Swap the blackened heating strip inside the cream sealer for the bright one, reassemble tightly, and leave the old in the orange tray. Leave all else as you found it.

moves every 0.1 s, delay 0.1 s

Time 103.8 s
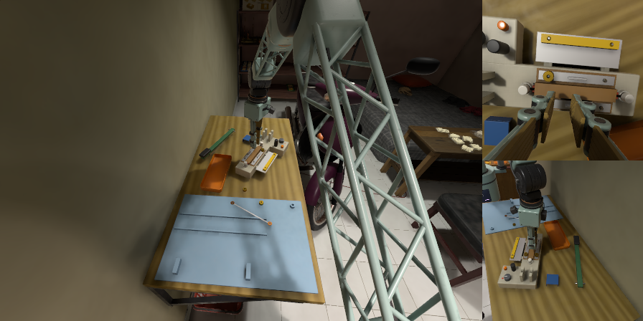C542 R519655462500600498441498420027e535502366

R499507516502529500500
R500505506502516500500
hold
hold
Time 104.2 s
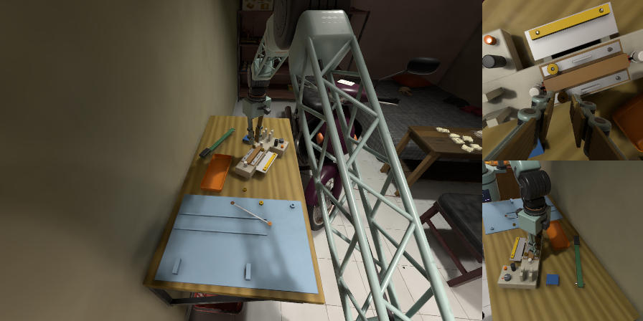C542 R519657468500600499417499445027e534509371

hold
R500506500
R500511500
R500516500
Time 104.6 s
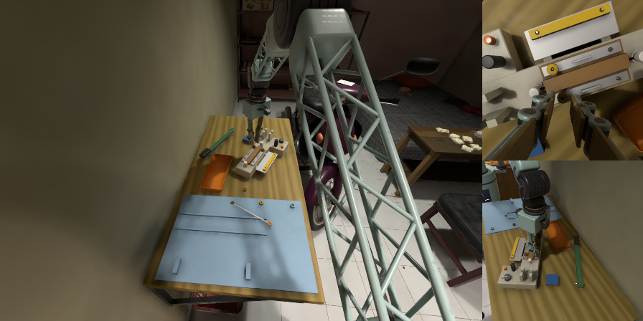C542 R519659468500600500417500444027e534508371

R500515500
R500511500
R500506500500500500473
R500502499
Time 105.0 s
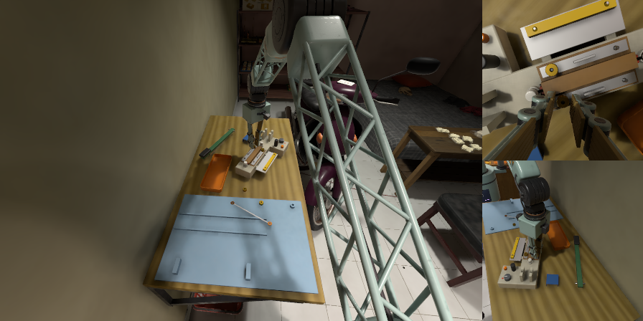C542 R519664468500600500417500444027e534511373

hold
hold
R501500500500497500500
R501500500500483500500
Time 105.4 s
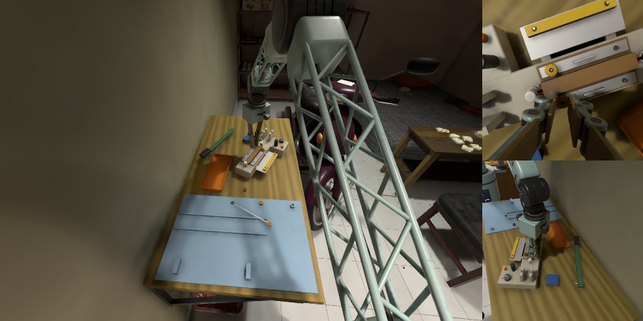C542 R519664468500600500417500444019e534511373

R500500500500468500500
R500500500500460499500
R500500500501458499500
R500500500501458500500
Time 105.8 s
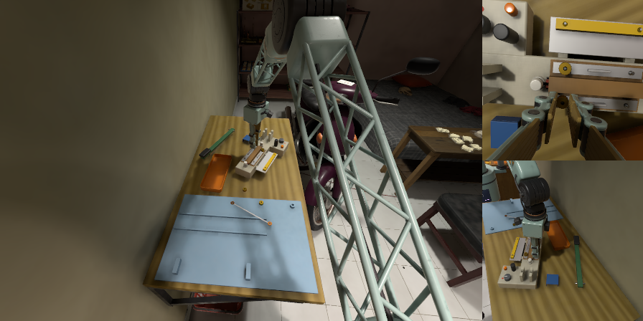C542 R519664468500600500452500412019e534511373

R500500500500458500500
R500500500500459500500
R500500500500459499500
R500500500500459500500
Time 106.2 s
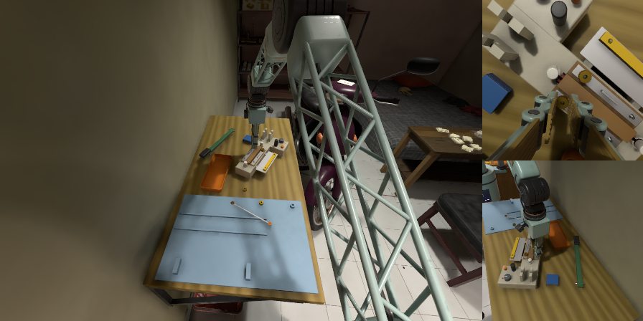C542 R519664468500600500512500401019e534511373

R500500500500459500500
R500500500500459500500
R500500499500458500500
R500500499500458500500
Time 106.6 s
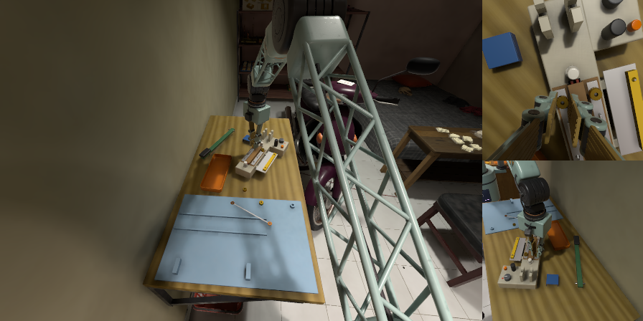C542 R519664468500600500567500426019e534511373

R500500499500459500500
R500500499500459500500
R500500499500459500500
R500500499500458500500
